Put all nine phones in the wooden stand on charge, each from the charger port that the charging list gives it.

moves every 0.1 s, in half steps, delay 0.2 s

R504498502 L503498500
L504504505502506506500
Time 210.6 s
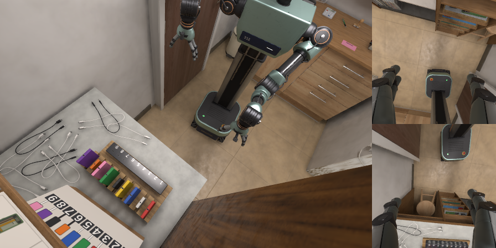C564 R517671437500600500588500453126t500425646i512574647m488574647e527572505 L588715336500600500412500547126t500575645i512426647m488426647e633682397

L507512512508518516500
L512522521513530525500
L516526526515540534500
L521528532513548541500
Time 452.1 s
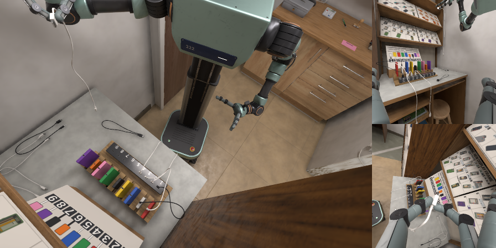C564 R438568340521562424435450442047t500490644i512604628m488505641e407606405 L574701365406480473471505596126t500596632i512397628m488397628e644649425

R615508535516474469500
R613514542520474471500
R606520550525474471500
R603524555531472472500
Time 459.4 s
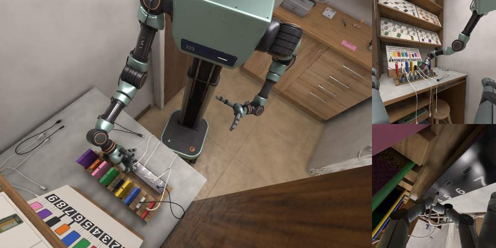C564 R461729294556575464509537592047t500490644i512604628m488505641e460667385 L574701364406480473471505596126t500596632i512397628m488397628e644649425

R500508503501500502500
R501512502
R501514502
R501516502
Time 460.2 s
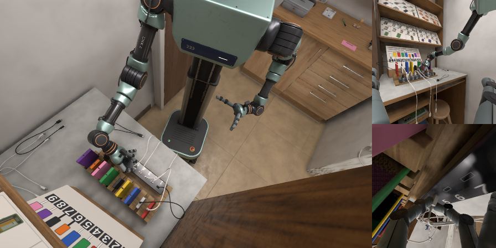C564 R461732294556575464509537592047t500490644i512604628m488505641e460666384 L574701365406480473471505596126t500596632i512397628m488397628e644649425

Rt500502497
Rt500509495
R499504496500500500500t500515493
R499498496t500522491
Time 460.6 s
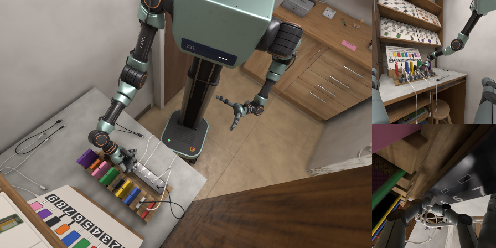C564 R461733295556575465509537593051t500484645i512604628m488501639e460666384 L575701365406480473471505596126t500596632i512397628m488397628e644649425

R499498496
hold
R500500500
hold
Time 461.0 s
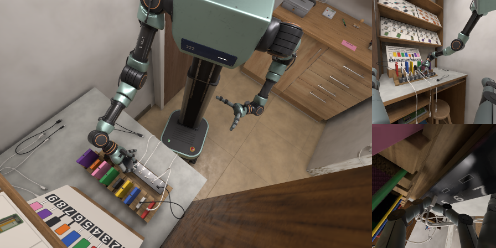C564 R461733294556575465509537593049t500487644i512604628m488503640e460666384 L574701365406480473471505596126t500596632i512397628m488397628e644649425

hold
Rt500493500m500503502
Rt500489500m500513503
Rt500486499m500514503
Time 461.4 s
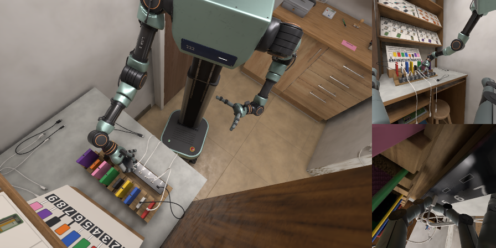C564 R461732294556575465509537593048t500488644i512604628m488504640e460666384 L574701365406480473471505596126t500596632i512397628m488397628e644649425

Rt500492500m500514503
Rt500502501m500512503
Rt500507501m500506503
Rt500506501
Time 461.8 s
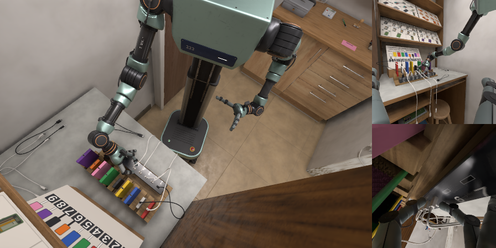C564 R461733294556575465509537593068t500476644i512604628m488518644e460666384 L574701364406480473471505596126t500596632i512397628m488397628e644649425

Rm500503503
Rm500504503
Rt500501500m500505503
Rm500507503
Rm500508502
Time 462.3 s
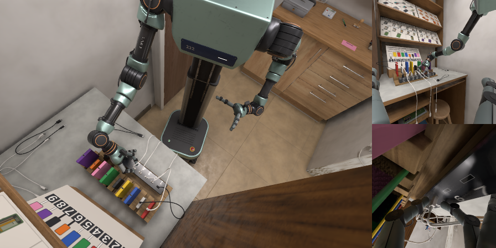C564 R461732294556575465509537593062t500482645i512604628m488520646e460666384 L574701364406480473471505596126t500596632i512397628m488397628e644649425

R501500504m500509501
R493490516m500510500
R483476532m500509499
R481458549m500502499
R484448565498498501500m500495499
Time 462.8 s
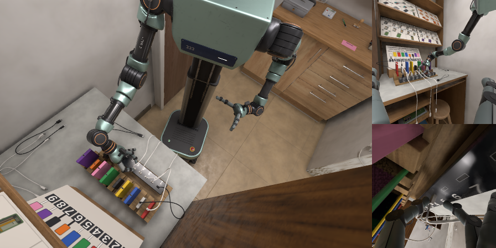C564 R460731296556575465509537593066t500483645i512604628m488527647e460667385 L574701364406480473471505596126t500596632i512397628m488397628e644649425

R498458582501488507500m500493500
R511476595503476513500m500494500
R521496600507468518500
R525512599507464520500
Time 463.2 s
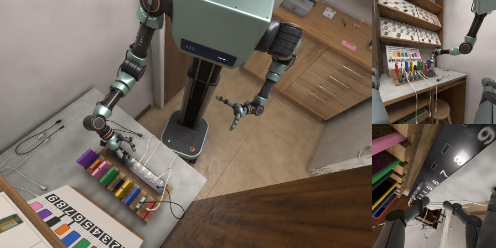C564 R458722311554578468502537593064t500483645i512604628m488524646e457672400 L574701365406480473471505596126t500596632i512397628m488397628e644649425

R525522599507460520500
R521526597508460519500
R519530598507462518500
R518534597508464516500
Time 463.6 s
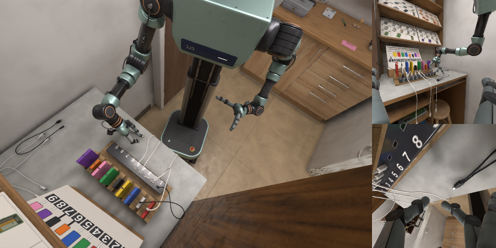C564 R463725333548587486471530591063t500483645i512604628m488522646e460675415 L574701364406480473471505596126t500596632i512397628m488397628e644649425

R517538595508466516500
R517544595506466516500
R516550591503470513500
R515556587502472512500
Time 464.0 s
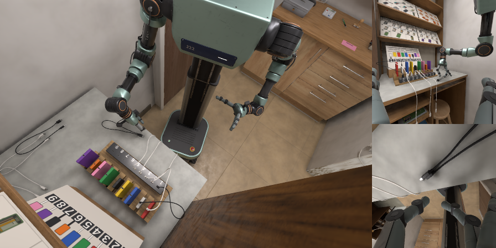C564 R466733354537593502445520581063t500483645i512604628m488522646e467677427 L574701365406480473471505596126t500596632i512397628m488397628e644649425

R512562581502474512500
R511570579500476513500
R510572578499476511500
R509572573497474513500
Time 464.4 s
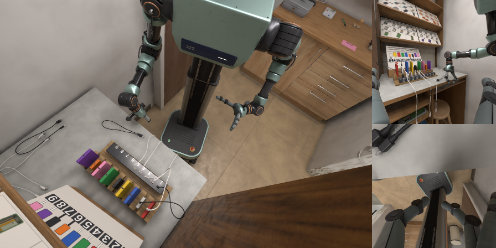C564 R469744371529595510429514569063t500483645i512604628m488522646e475676440 L574701365406480473471505596126t500596632i512397628m488397628e644649425

R506574573497472513500
R505574574500470513500
R505572574500464513500
R504572577502460512500
